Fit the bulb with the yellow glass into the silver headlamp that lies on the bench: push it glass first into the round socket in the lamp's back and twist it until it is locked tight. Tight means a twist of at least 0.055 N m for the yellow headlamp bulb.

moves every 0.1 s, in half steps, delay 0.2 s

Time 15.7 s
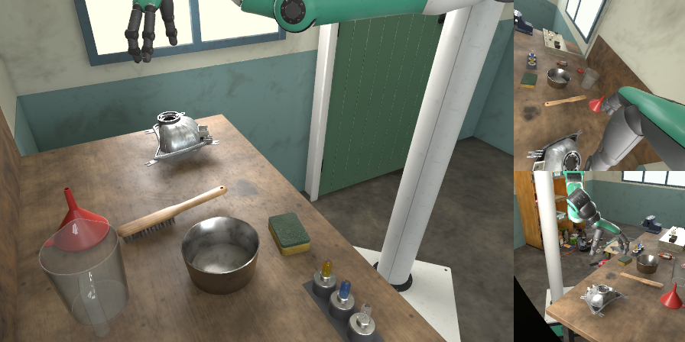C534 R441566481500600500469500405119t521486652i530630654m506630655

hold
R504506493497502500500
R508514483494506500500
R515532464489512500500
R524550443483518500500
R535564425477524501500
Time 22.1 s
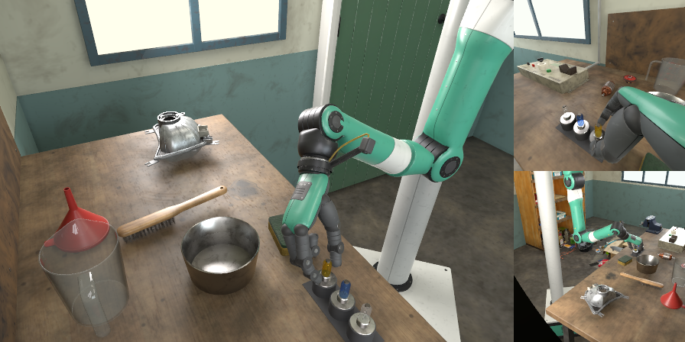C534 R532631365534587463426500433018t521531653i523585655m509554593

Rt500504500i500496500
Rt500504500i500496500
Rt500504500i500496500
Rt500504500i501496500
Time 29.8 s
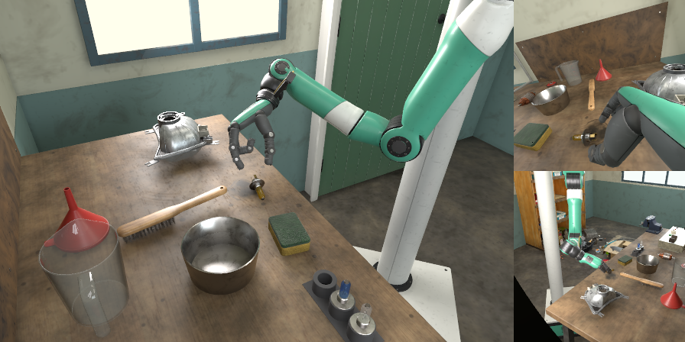C534 R499631453519570431403500474034t521521653i521595655m509554592

R499508510483500495500
R500504503491500497500
R500502500
hold
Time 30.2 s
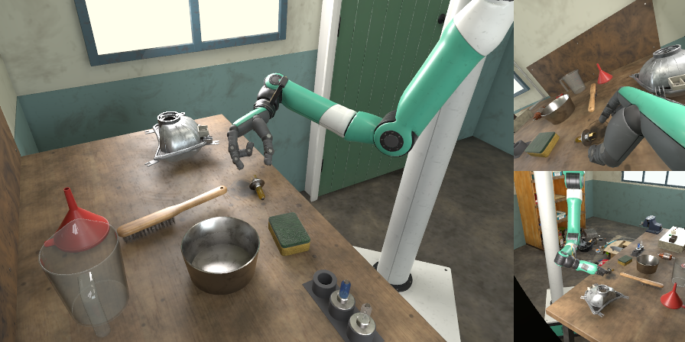C534 R499633455522553418403500474034t521521653i521595655m509554592

hold
R501504496496500499500t500506500i501494500
R500510492487500496500
R500518486476500494500i501494500
R499524480467498491500t500504500i500494500
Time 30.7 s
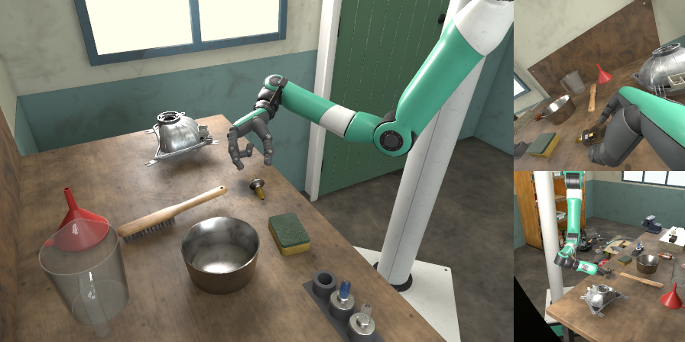C534 R499634455522550416403500474030t521523653i522593655m509554592

R501526476469498492500t500503500i500494500
R501524476474500492500t500503500i501494500
R504518479486500495500t500503500i501494500
R504512484496500499500t500504500i501494500
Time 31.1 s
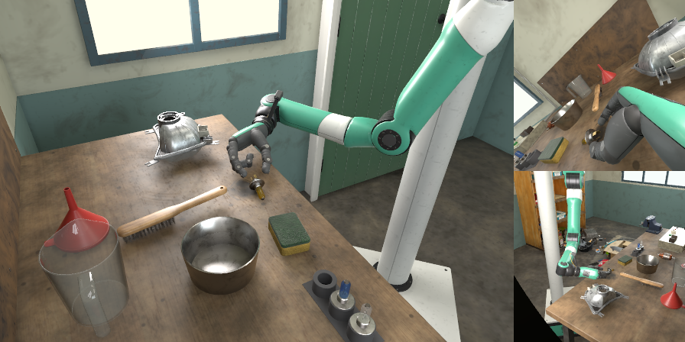C534 R500638450526528408404500473021t521528653i522586655m509554592

R503506491t500504500i501494500
Rt500504500i501494500
Rt500504500i501494500
Rt500504500i500495500
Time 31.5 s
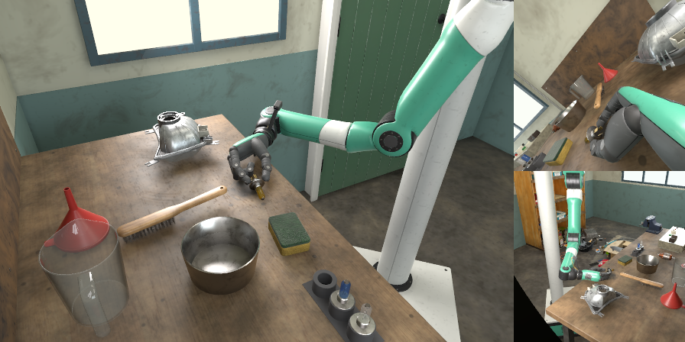C534 R500640447526524407404500473014t522532653i524578655m509554592

Rt500504500i500495500
Rt499504500i500495500
Rt500505500i501494500
Rt500501500i500498500
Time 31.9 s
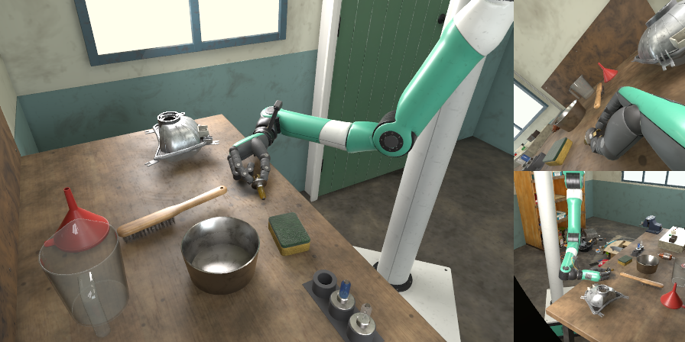C534 R500640447526524407404500473007t522536653i524572655m509554592

R500496500t501505499i501494498m500500499
R500484500504500501500t501506498i501494497m500500497
R500470500509500503500t501510498i502490497m500500496
R494450503513500504500t501511497m500500496
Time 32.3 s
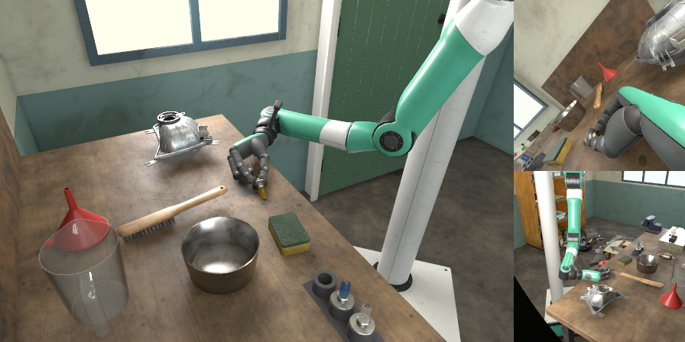C534 R500639447526525407404500473003t521538653i524569655m509554592

R486432509519500507500i502489497m500500497
R474420516526500508500t501511497i501488496m500500497
R461416524531502508500t502512497i502487496
R451412531536502509500
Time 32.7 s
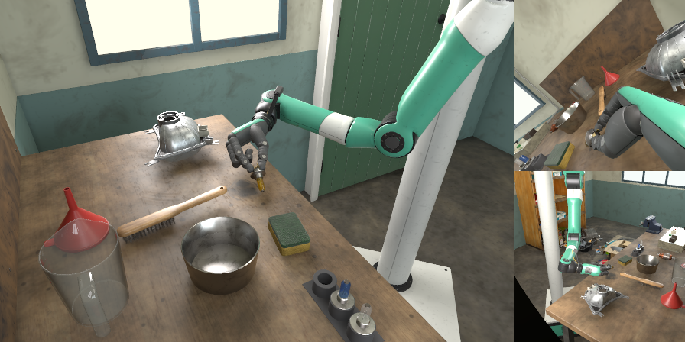C534 R498628448525537411404500473002t521540653i525569655m509554587

R449412534539502512500t502514496i502486495m500501498
R450422533537502510500
R450432530534502508500t502516496i502484494m500500498
R437438537538502509500t503517495i503484494m500500498
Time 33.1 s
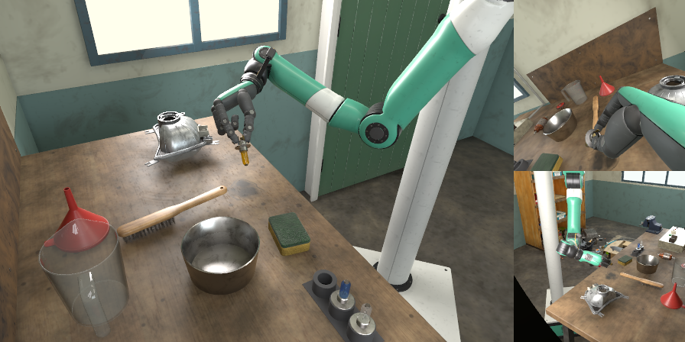C534 R487610456520563425403500475002t521539653i525568655m509555585

R422440547546502513500
R412452555550502514500t503519494i503482493m500500498
R407468558551502513500
R404484558550502511500t504520494i504480492m500500498
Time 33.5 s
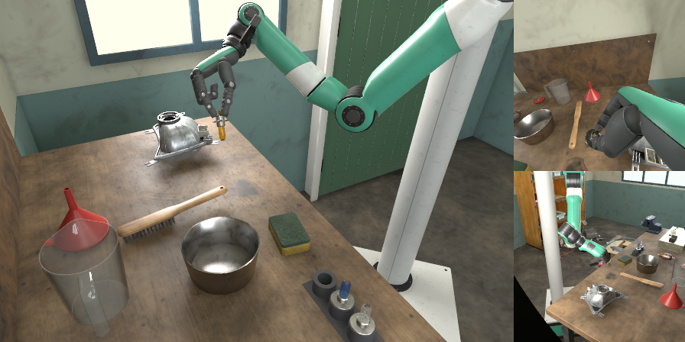C534 R471597466513584448403500476001t521540653i525568655m509555583

R405494559547504511500t504521493
R412500555544504511500t504522493i503479491
R422504547540502510500t504522493i500477490m500501499
R444504533529502508500t506522493m500501499
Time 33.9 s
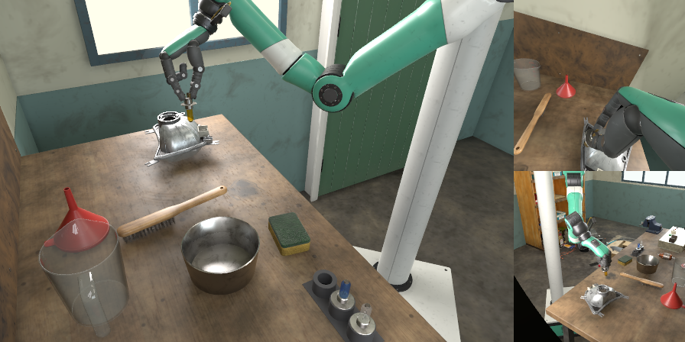C534 R450594481505598481402501478000t520541653i529568656m509555581

R467504521517502505500
R485504510509500505500i497477489m500500499
hold
R500502500501500501500t509521493i496477489m500500499
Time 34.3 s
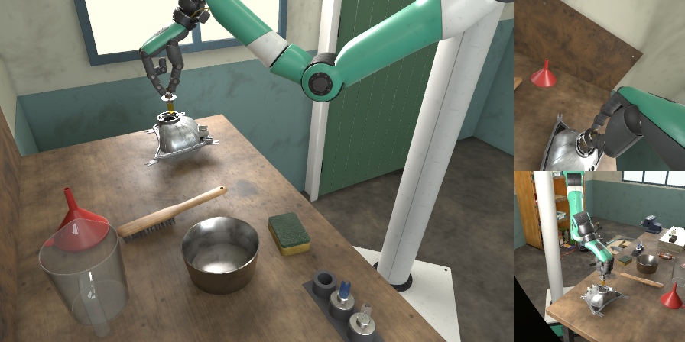C534 R439595488501600499402501479000t519543652i534565655m509556580

Rt511521493i498477489
R500502500
R501508501499496501500t511522492i501479490
R499518501497490503500
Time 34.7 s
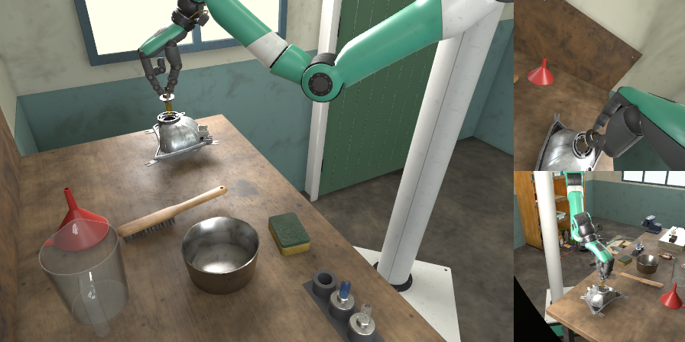C534 R438595488500600500402500479000t519541653i526566655m509556579

R497532503496486504500
R497540503496484507500i495477489
R499544501496490504500t509518494i492479490
R500542500499496501500t509511497i493487494m500500499
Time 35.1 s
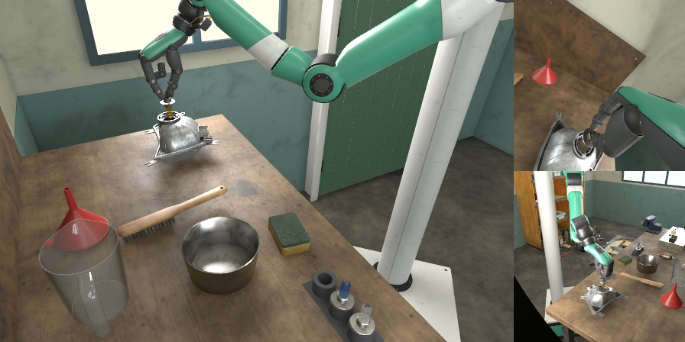C534 R438600489497600498404497471000t521544652i537564654m509556579

R500536500t508511497i498488495
R500528500
R500522500t503513497i501488496
R500516500
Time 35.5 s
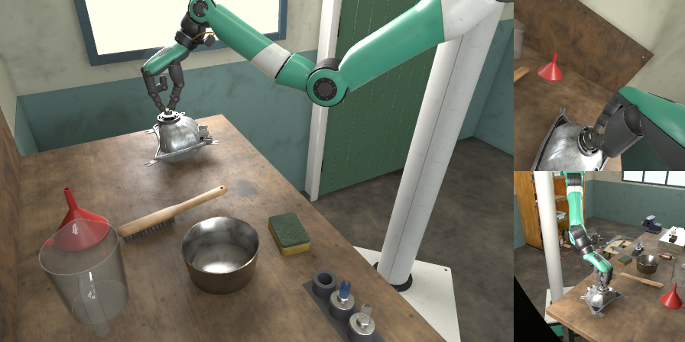C534 R438608489496600497406495467001t525541653i526567655m509556578

R501512501
R500512500500502500500t500514496i502485495m500500501
R500512500500516500500t499516495i502482493
R501514501500530500500t499519494i503479492
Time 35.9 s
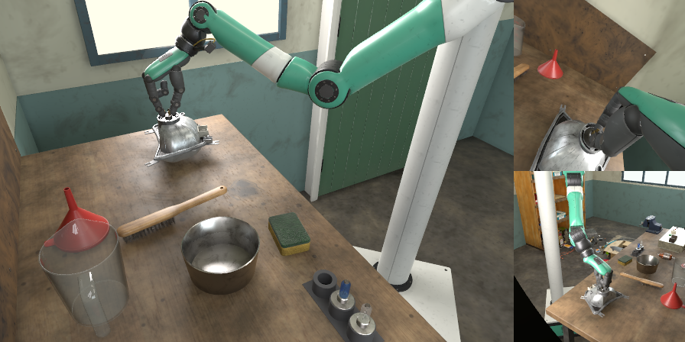C534 R438611489496600497405495468001t527541653i525569656m509556578

R503512503500536500500t500521493i504477491
R501512501500538500500t500522492i505476490
R501514501500538500500
R503512503500538500500t500522492
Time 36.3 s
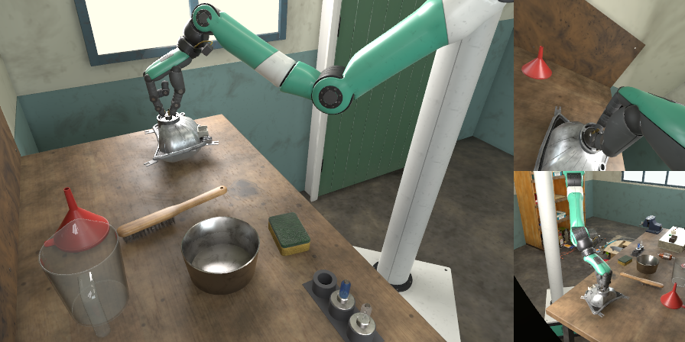C534 R438611489495600497401495489001t526541653i524568655m509556579

R501512501501538499500
R501512501501538499500
R501512501501538499500
R501512501501538499500
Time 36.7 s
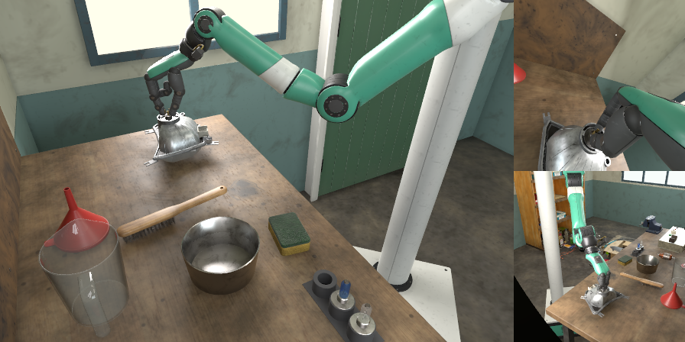C534 R438611489495600498401495514001t525540653i524568655m509556579

R503512503501538501500t500523493
R504512501501540501500
R504512501501540499500
R503512500501538499500
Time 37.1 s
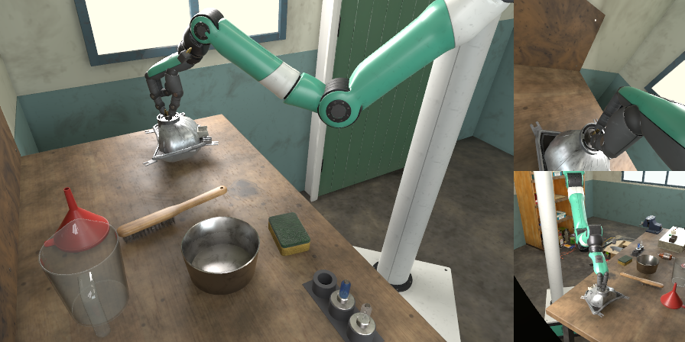C534 R438611490494600499411495545001t523540653i525568655m509556579

R504512501501538499500
R504512501501536499500
R504512501501522499500
hold
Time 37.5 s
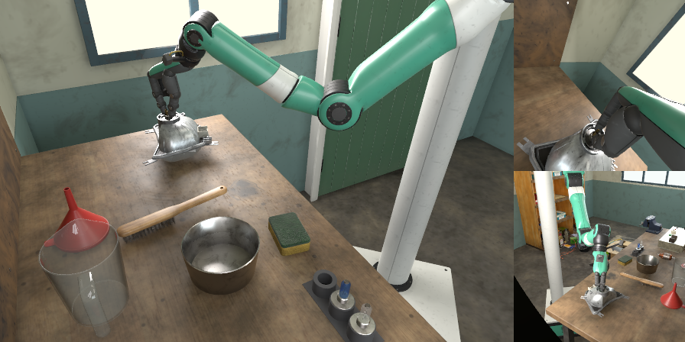C534 R439611490495600501427496568001t521541653i525568655m509556579

R501512501501502499500
hold
R503512500501504499500t506523492
R504510501501516499500
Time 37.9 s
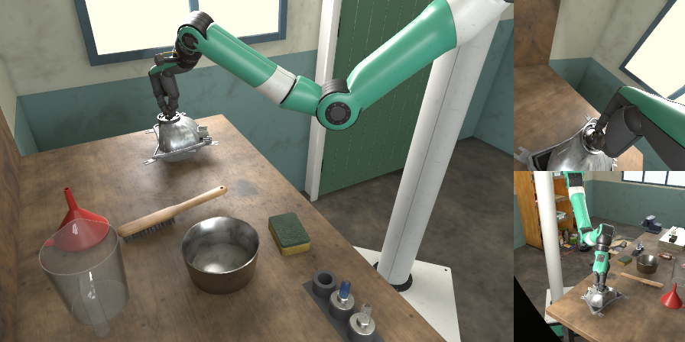C534 R439611490495600501432495573001t520541653i525568655m509556579

R504510501501528499500
R504510501500534500500
R503508500500532500500
R503508500501520499500t509522493
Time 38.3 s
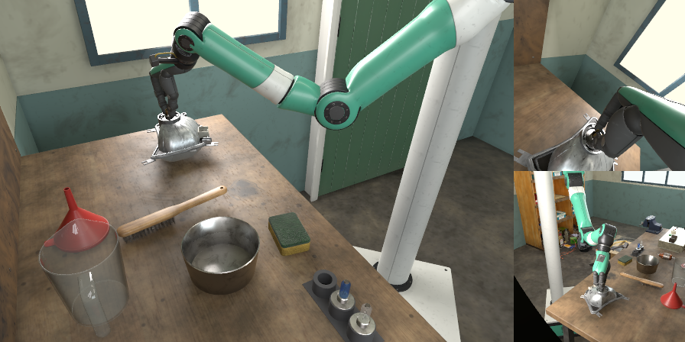C534 R439611490495600502442495582000t519541652i525568655m509556579

R503508500501508499500
hold
hold
R501508499t507517495i503482493
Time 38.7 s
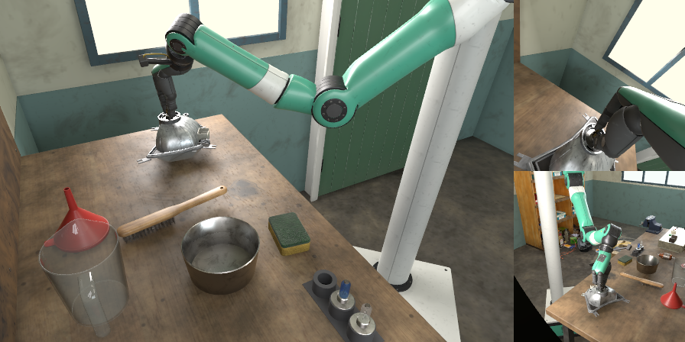C534 R439611490495600503453495588001t519541653i526568655m509556579

R501506499t503506499i501494498
R501504499t500499500i500501500
R501502499t500498500i499501500
R501498499t500498500i499501500
R500494500t501498500i500501500
R500486500t501495500i499506499m500499502
R500480500t503488500i498518499m500499507
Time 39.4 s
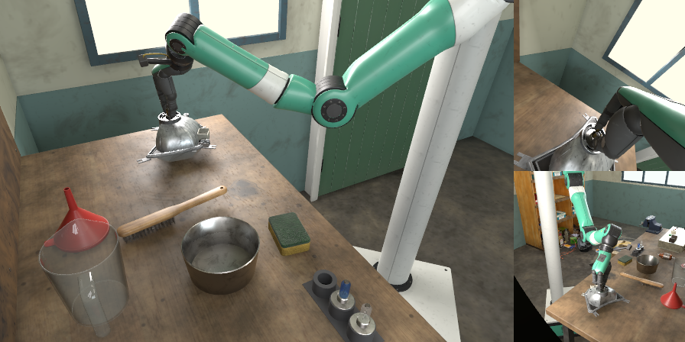C534 R440611490496600503453495588004t518539653i525571656m509556579

R500472500t502484500i497520499m500498509
R500462500500498500500t502483500i498519499m500499508
R500444500499484499500t501485501i499514500m500500507
R500432500497466494500t500492500i499509500
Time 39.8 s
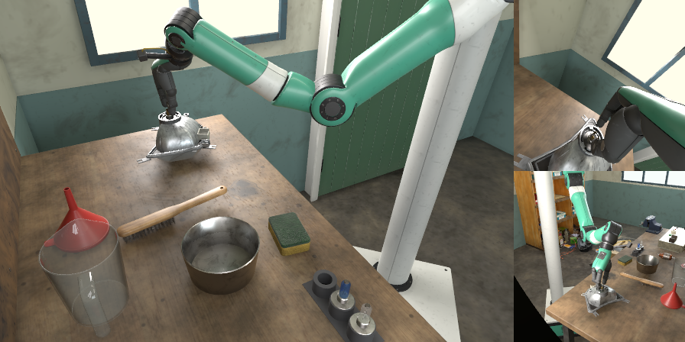C534 R440607490496600503453495588021t521528653i523585655m509554585

R499436501497456494500t500498500m500501503
R499450501497456494500
R500466500498466496500
R500478500499478499500m500500501
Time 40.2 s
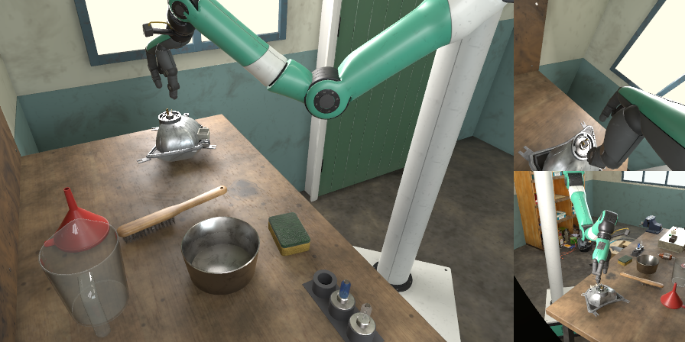C534 R440593490499600501431498573041t521516653i521599655m509554592

R500490500499490499500
hold
hold
hold
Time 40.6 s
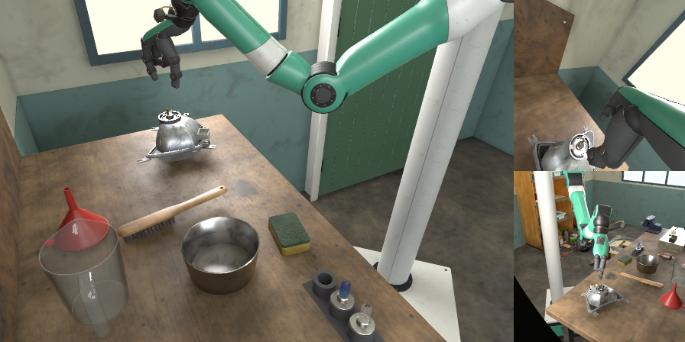C534 R440589490500600500422500562040t521516653i521599655m509555593

hold
hold
hold
hold
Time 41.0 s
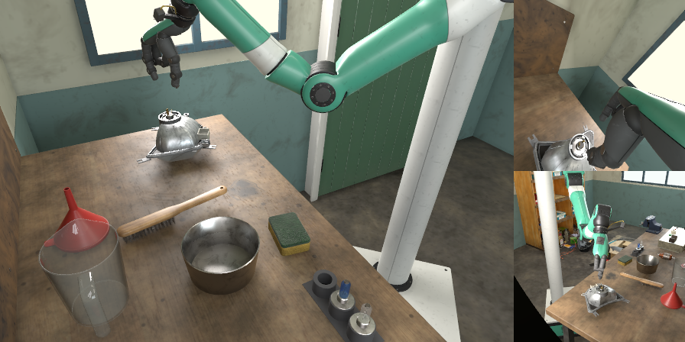C534 R440589490500600500422500562040t521516653i521599655m509555593

hold
hold
hold
hold
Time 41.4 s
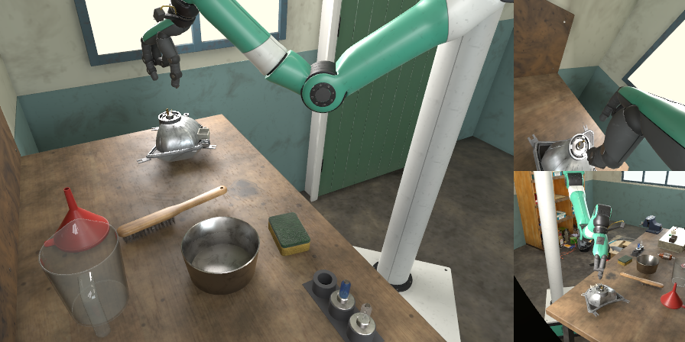C534 R440589490500600500422500562040t521516653i521599655m509555593

done
